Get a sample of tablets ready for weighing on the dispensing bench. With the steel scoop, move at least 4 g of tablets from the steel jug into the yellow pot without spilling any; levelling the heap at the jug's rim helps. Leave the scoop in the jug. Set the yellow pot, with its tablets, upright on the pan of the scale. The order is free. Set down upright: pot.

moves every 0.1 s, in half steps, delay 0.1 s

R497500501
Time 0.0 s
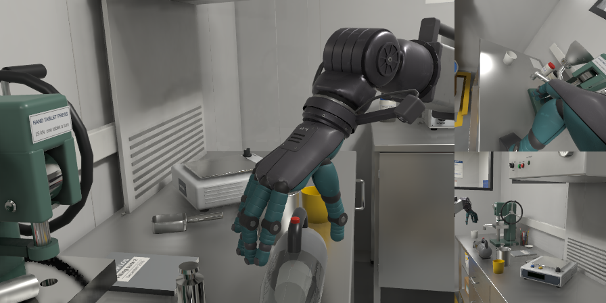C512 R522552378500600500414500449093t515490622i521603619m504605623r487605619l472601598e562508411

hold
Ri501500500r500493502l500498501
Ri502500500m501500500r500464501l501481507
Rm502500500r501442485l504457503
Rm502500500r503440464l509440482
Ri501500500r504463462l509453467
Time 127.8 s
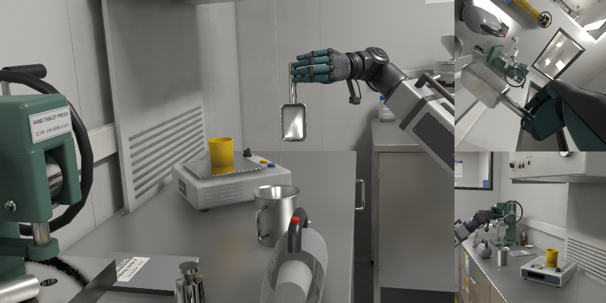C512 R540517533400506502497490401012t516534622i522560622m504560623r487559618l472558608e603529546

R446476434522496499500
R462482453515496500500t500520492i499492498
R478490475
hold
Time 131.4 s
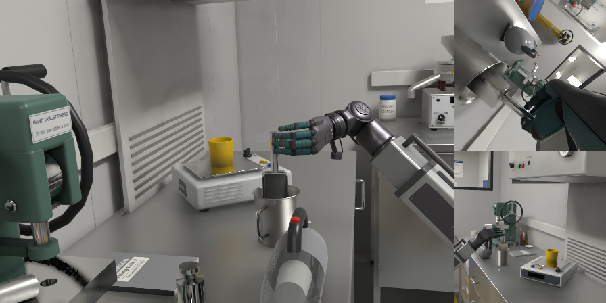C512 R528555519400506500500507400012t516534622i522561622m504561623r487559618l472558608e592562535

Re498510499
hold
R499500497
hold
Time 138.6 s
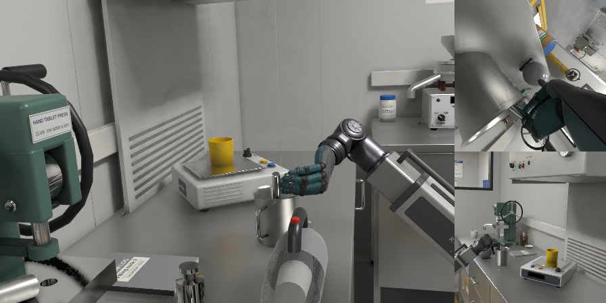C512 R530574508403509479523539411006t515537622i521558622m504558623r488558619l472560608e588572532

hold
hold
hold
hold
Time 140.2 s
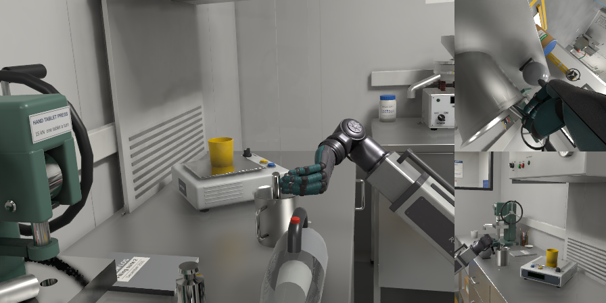C512 R530574508403509479523539411006t515537622i521558622m504558623r488558619l472560608e588572532

hold
hold
hold
hold
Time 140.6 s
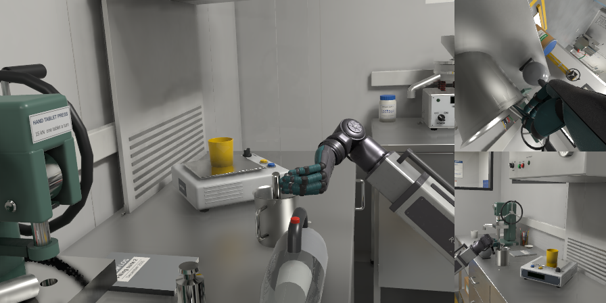C512 R530574508403509479523539411006t515537622i521558622m504558623r488558619l472560608e588572532

hold
hold
hold
hold
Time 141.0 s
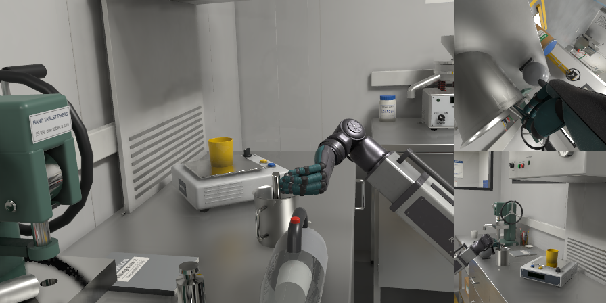C512 R530574508403509479523539411006t515537622i521558622m504558623r488558619l472560608e588572532

hold
hold
hold
hold
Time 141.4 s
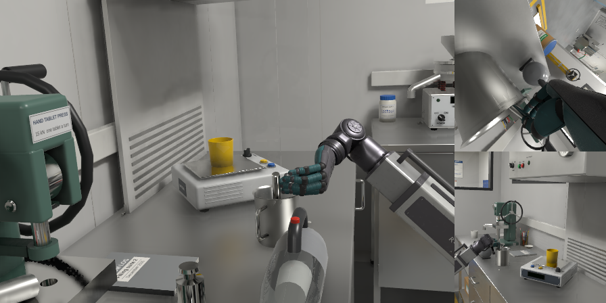C512 R530574508403509479523539411006t515537622i521558622m504558623r488558619l472560608e588572532

hold
hold
hold
hold
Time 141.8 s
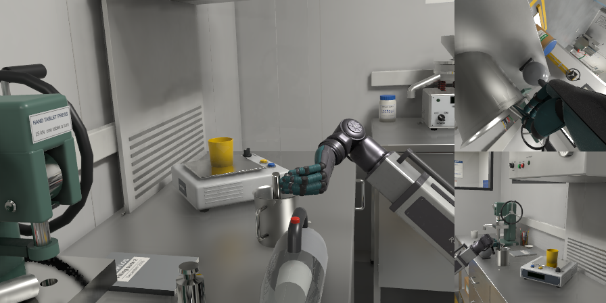C512 R530574508403509479523539411006t515537622i521558622m504558623r488558619l472560608e588572532

hold
hold
hold
hold
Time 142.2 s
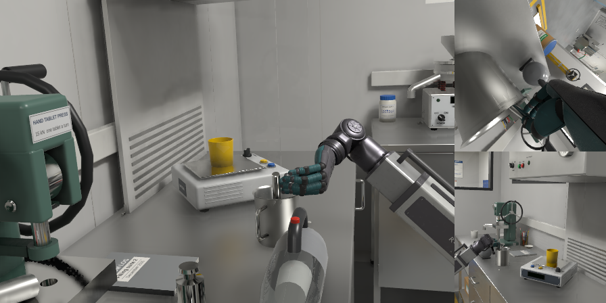C512 R530574508403509479523539411006t515537622i521558622m504558623r488558619l472560608e588572532

hold
hold
hold
hold
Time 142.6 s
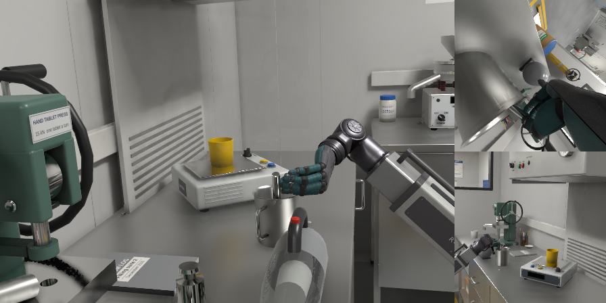C512 R530574508403509479523539411006t515537622i521558622m504558623r488558619l472560608e588572532

hold
hold
hold
hold
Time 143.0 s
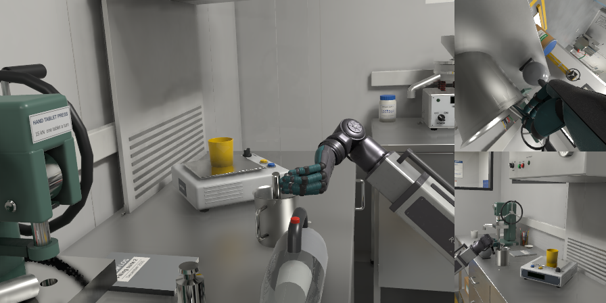C512 R530574508403509479523539411006t515537622i521558622m504558623r488558619l472560608e588572532

hold
hold
hold
hold
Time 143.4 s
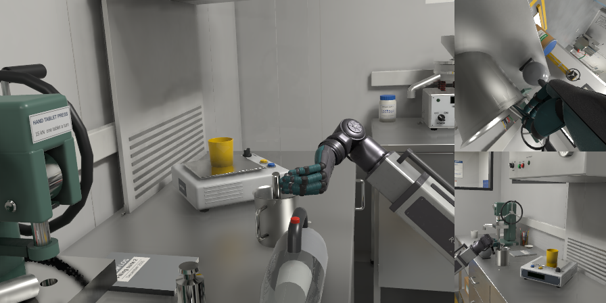C512 R530574508403509479523539411006t515537622i521558622m504558623r488558619l472560608e588572532

hold
hold
hold
hold
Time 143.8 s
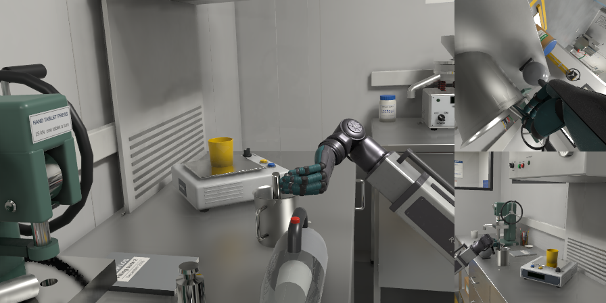C512 R530574508403509479523539411006t515537622i521558622m504558623r488558619l472560608e588572532

hold
hold
hold
hold
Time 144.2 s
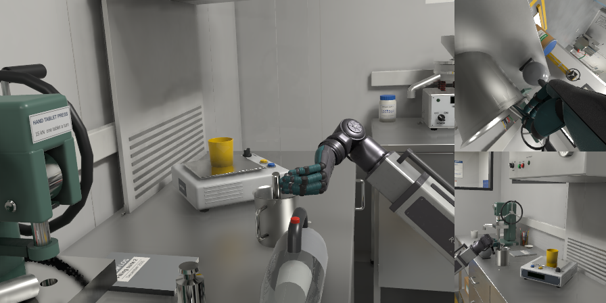C512 R530574508403509479523539411006t515537622i521558622m504558623r488558619l472560608e588572532

hold
hold
hold
hold
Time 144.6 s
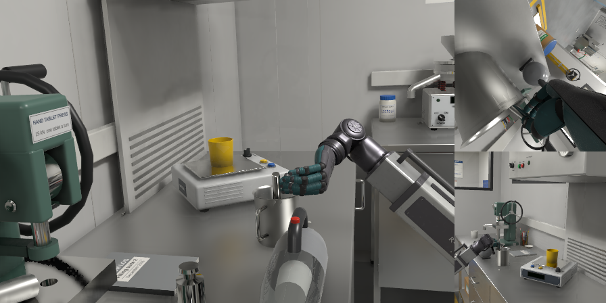C512 R530574508403509479523539411006t515537622i521558622m504558623r488558619l472560608e588572532

hold
hold
hold
hold
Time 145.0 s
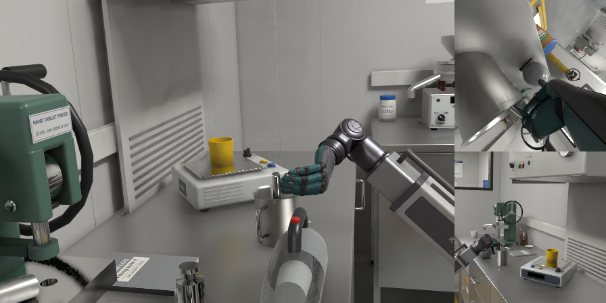C512 R530574508403509479523539411006t515537622i521558622m504558623r488558619l472560608e588572532

hold
hold
hold
hold
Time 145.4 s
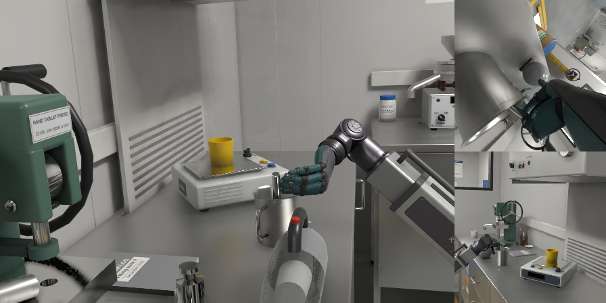C512 R530574508403509479523539411006t515537622i521558622m504558623r488558619l472560608e588572532

hold
hold
hold
hold
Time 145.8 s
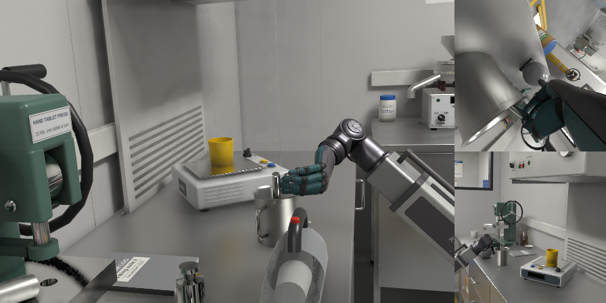C512 R530574508403509479523539411006t515537622i521558622m504558623r488558619l472560608e588572532

hold
hold
hold
hold
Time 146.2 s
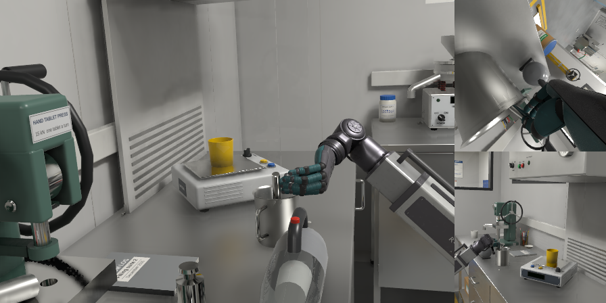C512 R530574508403509479523539411006t515537622i521558622m504558623r488558619l472560608e588572532

hold
hold
hold
hold
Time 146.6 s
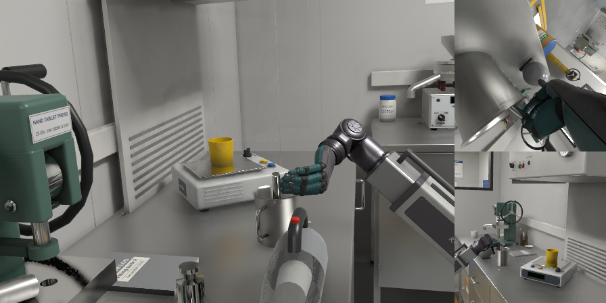C512 R530574508403509479523539411006t515537622i521558622m504558623r488558619l472560608e588572532

hold
hold
hold
hold
